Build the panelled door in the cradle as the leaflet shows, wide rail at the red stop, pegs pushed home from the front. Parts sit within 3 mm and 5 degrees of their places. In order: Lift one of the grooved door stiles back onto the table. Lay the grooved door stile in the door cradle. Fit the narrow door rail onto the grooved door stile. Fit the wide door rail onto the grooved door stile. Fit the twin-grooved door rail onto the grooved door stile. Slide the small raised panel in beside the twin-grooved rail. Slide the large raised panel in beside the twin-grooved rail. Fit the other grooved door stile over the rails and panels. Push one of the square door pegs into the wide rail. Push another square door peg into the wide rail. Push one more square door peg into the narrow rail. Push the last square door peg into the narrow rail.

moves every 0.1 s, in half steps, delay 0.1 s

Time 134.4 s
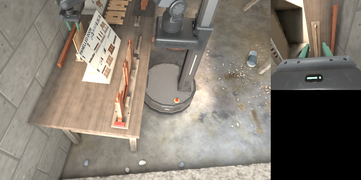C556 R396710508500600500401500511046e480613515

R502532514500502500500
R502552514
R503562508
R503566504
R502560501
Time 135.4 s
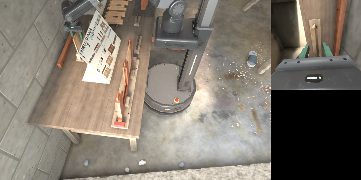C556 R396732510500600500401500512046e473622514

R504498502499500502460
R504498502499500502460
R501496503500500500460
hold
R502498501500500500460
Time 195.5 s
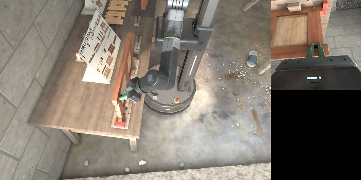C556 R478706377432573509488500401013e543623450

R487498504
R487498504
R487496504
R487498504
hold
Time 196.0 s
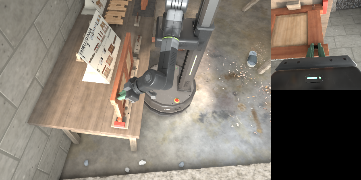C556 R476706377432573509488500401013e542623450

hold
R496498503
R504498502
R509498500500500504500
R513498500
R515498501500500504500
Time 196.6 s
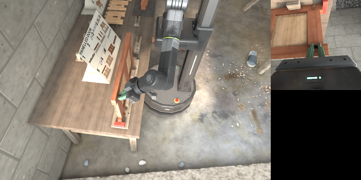C556 R477706377431572509487500401013e543623449

R515498501501500503518
R511496501
hold
hold
R501500503
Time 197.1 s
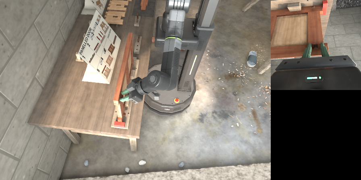C556 R480706377430571509487500401031e544623449

R509498500
R521496499
R532492499
R539490498
R535490498
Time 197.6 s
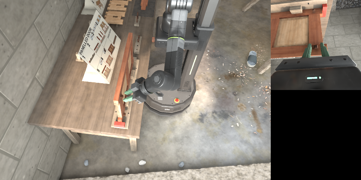C556 R485705376430571509487500401031e547622449

R523492499
R511496501
hold
hold
hold
B499497500
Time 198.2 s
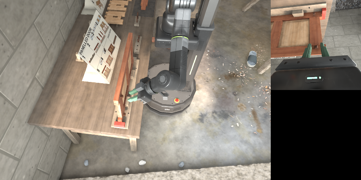C556 R489704375430571509487500401031e550621449

B497487500
B494473500
B491460500
B488450500
B486443500
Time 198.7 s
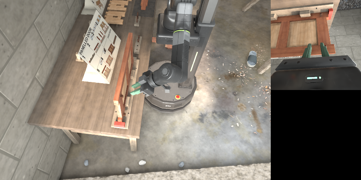C556 R493704388430571509487500401031e553621460

B486441500
B486441500
B488443497
B490453498
B494467501
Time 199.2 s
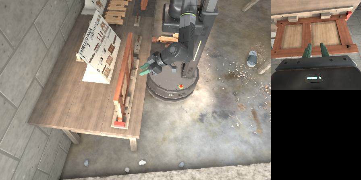C556 R502705418430571509487501401031e563623488

B495480502
hold
hold
hold
hold
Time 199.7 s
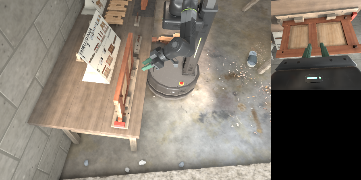C556 R506704424430571509488501401031e567622498

hold
hold
hold
R489490512500502496500
R476476524500504487500
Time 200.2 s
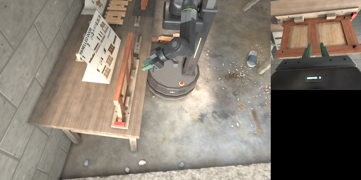C556 R506704424430571509487500401031e567621498

R458462541502506479500
R444454552503508472500
R434450561501508469500
R431452568500508466500
R428464573501506464500
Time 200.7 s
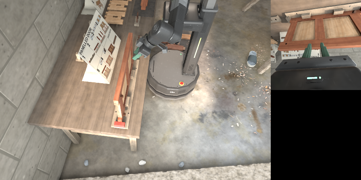C556 R493693437449585514482505402031e558613507

R426480576500504466500
R432502582500504466500
R441518587499502468500
R456538588498502470500
R472552592496500469500
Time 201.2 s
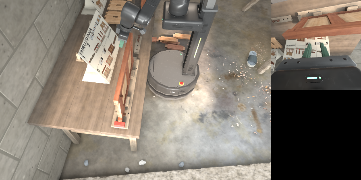C556 R475693458478596514482510402031e543607518

R490562592495500470500
R502566591495500470500
R513570588495500470500
R517568588494500468500
R525566590494502468500
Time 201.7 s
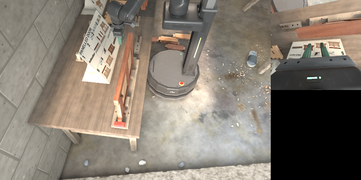C556 R474711481506599510485510402031e532605527

R531564591494502468500
R539560590493500465500
R542558588492500464500
R547556588492500464500
R549554587491500466500
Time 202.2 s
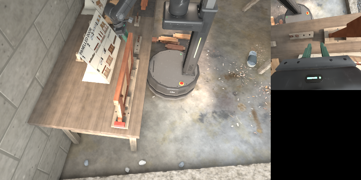C556 R483728505537593503487508401031e521607534

R552552586491502466500
R552550586491502466500
R551546583490502468500
R549542575488502471500
R538530556491500477500
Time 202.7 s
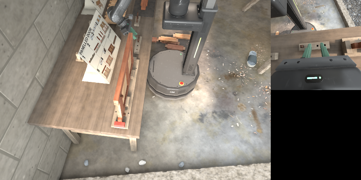C556 R497741527563577494487502401031e507614541

R525520538496500487500
R513508518498500495500
R505502507499500497500
hold
hold
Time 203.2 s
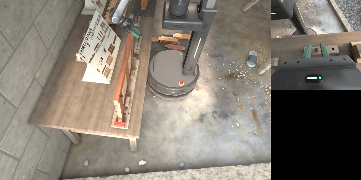C556 R501745534570570491487500401031e500619544

R502498501
hold
R504498500
R504498500
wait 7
R502512501
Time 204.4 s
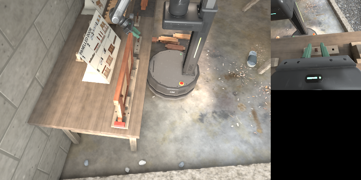C556 R502745534570570491487500401031e500619544

R502526501
R503536504
R503538504
R503534504499500502500
R502524501
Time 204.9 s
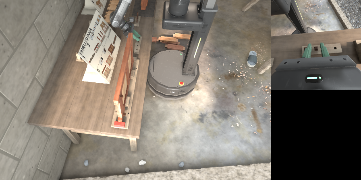C556 R502753534570570491487500401031e496625542

hold
R502502501
R501500503500500500469
hold
R502498501
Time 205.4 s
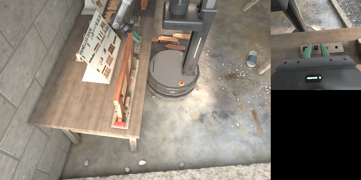C556 R502756534570571491487500401031e495628542

hold
hold
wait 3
R501482503
R501466503
R502458501
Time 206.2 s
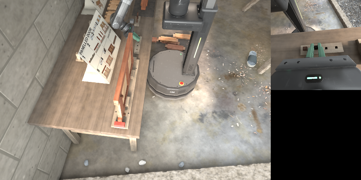C556 R502755534570571491487500401013e496627542

R504462502
R502476501
hold
R502498501
hold
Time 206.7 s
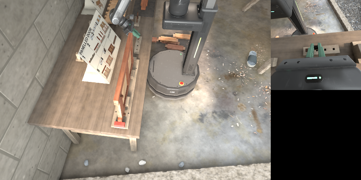C556 R502747534570571491487500401013e499621544

R502498501501500503500
R503496495502500505500
R505492487503498511500
R506488476507498522500
R507482465509500530500
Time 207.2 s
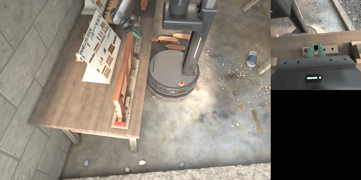C556 R502746532566575493488501401013e501619543

R507480461512500533500
R506480458511498535500
R506480458511498535500
R508480459510498537500
R508482459510498537500
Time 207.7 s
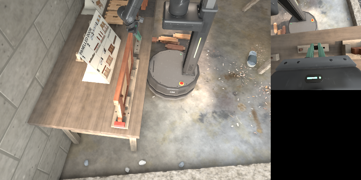C556 R503742521540592502487508401013e519607536

R510484460508500536500
R510484460507500538500
R508486459507498538500
R508490455506498537500
R509494453504498536500
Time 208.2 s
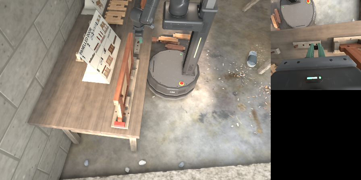C556 R505738509507599511485512402013e537600531

R508500450503496538500
R505504446503496538500
R505512444503496538500
R505520444501498537500
R504530445501498537500
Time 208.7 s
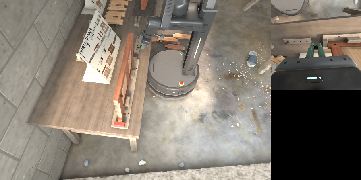C556 R507739494473595514485510402013e549602521

R501540446498496538500
R495546445498496538500
R487548448497496537500
R478546455496496534500
R475540462497494532500
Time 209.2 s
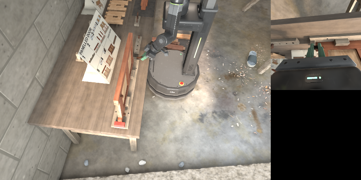C556 R506751480442581512485504401013e554617504

R479528475496496525500
R485518485496498516500
R491508495
hold
hold
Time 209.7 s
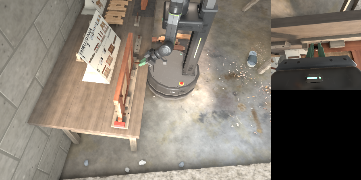C556 R502756474430571509487500401013e552629496

hold
hold
hold
R498500504
hold
hold
R499498502
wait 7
R496500500
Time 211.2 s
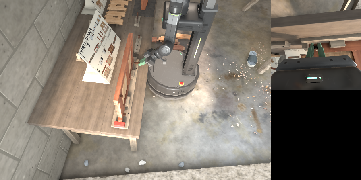C556 R501756474430571509487500401013e552629496

R491500500
R490500502
R489500503
R489500503
R489498503499500502500
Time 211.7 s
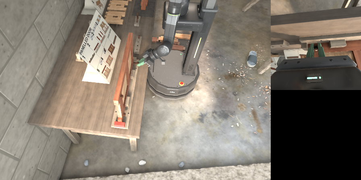C556 R499757474430571509487500401013e550629496

R489498503
R489498503
R487500502
R487500502
R487500502
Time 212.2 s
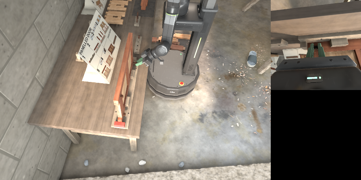C556 R496756475429570509487500401013e548630497

R487500502
R487500502
R489500503
R489500503
R489500503
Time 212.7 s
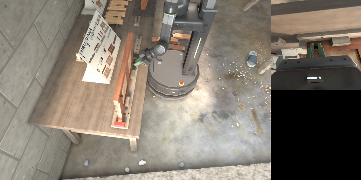C556 R493756475429570509487500401013e546630497

R489500503
R490500502
R490500502
R499500502
hold
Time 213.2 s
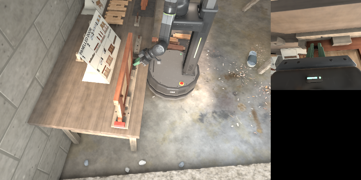C556 R492756475430571509488500401013e544630498

hold
hold
hold
hold
R499500502500500500518
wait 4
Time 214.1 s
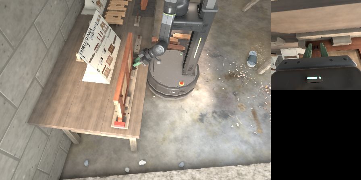C556 R492757475429570509487500401031e544630498

R509496500
R526492498
R542488497501500498500
R551482502501500494500
R541476512503502486500
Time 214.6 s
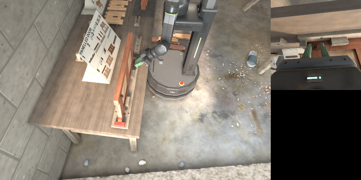C556 R497755475430571509488500401031e548628497

R523468525503502477500
R509464539503502468500
R504460549502504465500
R503462558503504463500
R505470564502502462500
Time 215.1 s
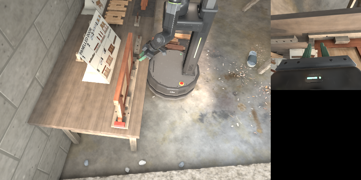C556 R503747482447584512486505401031e551614507

R505480568500504462500
R505488573500504462500
R504494570500504462500
R502498569500504462500
R499500567500504462500
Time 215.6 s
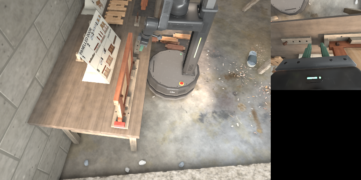C556 R504742500480597512486510401031e545603521

R498500564497504462500
R497498562495502461500
R496498559495502461500
R497500557494502463500
R497500557493502462500
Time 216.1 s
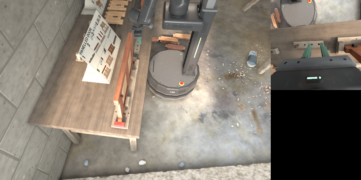C556 R503742516515598509487511401031e532602531

R497498557490502463500
R499500558490502463500
R499502558490502463500
R499504558490502463500
R500508556489502465500
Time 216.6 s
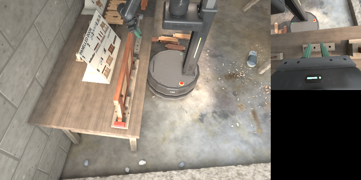C556 R503742531547588500488506401031e515607541

R502514553490502468500
R503514542492502473500
R502508530494500481500
R502504517496500491500
hold
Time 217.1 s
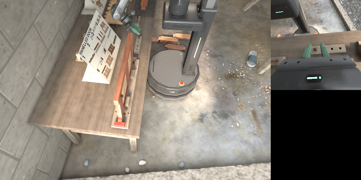C556 R502745543569572492488500401031e499617549

R503500504
hold
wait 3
R503498499
hold
hold
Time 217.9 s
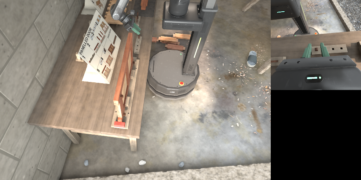C556 R502745544570571491487500401031e499618550

R504500502
hold
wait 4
R501510503501498498500
R503524504501496498500
R503536504
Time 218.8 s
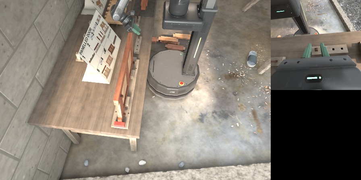C556 R503747544570571492488500401031e498619549

R502538501500498500500
R502532501500498500500
R502524501
R501512503
hold
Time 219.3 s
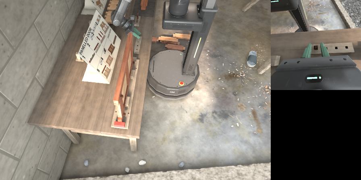C556 R503756544571570493490501400031e493626546

hold
R504498502500500500469
hold
hold
hold
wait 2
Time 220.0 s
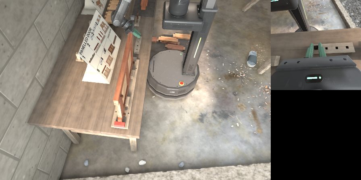C556 R503756544571570493490501400014e493627546

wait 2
R502482501
R502466501
R502458501
R502462501
R502476501
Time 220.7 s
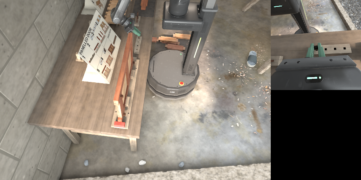C556 R503750544571571493490501401013e496622548

hold
hold
hold
R501492494502500505500
R501482485504500513500
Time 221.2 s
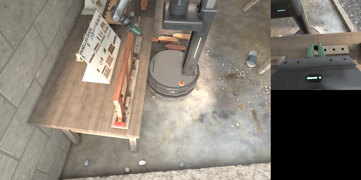C556 R503747544571571493490501400013e497620548

R502470470509500523500
R502462458511500526500
R501456451513500532500
R502452449514500534500
R503450447513500536500
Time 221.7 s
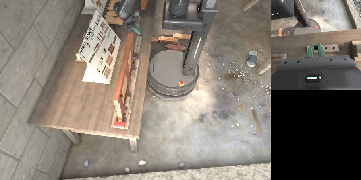C556 R503738533552585501489508401013e512608544

R505452448510498537500
R505452448508498536500
R505452448508500536500
R506452449508500536500
R508454450507498538500
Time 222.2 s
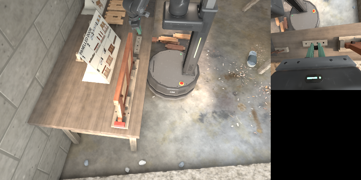C556 R503726519522597511486514402013e535594542

R507456447505498539500
R508460446503498538500
R507464443503498538500
R508468441501496537500
R507472438501496537500
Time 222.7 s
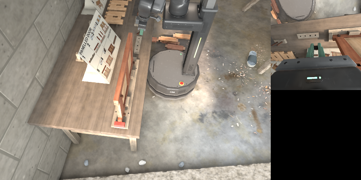C556 R505715504487598515483513402013e552589541

R506476437498496538500
R502482436498496538500
R501484437498494538500
R496486439497494537500
R489486443497494537500
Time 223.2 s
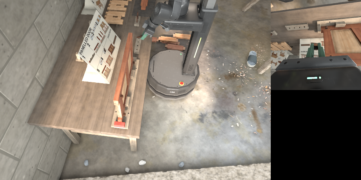C556 R506709487454587514484507402013e561590534

R483490450496494534500
R479490458497494532500
R482492470496496525500
R487496482496498516500
R492498494498498508500
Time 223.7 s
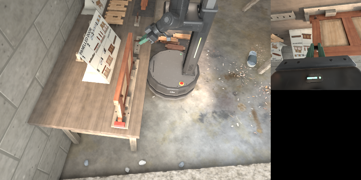C556 R502707475431572509487500401013e563596525

R497498501
hold
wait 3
R498500504
hold
R498500504
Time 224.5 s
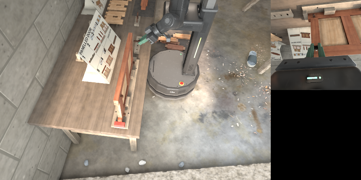C556 R501707474430570508488500401013e562596525

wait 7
R499498502
R496498503501500498500
R494498503
R494498503499502497500
R492496503500502496500
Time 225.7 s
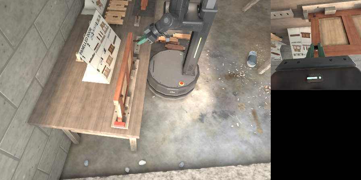C556 R500707475430571509488500401013e562596525

R490496502
R490498502
R489500503
R489500503
R488500505
